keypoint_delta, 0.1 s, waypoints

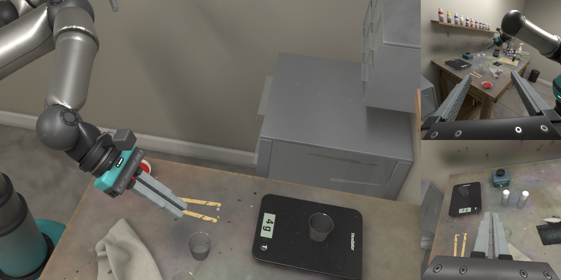R -58 624 438, 75 63 -20, -38 16 -91, 5. L -283 573 1003, 33 7 -94, -91 -24 -34, 80. Camera 840, 0 72 69, 100 1 0

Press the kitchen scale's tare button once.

R560545523488516504494511511 L500500500
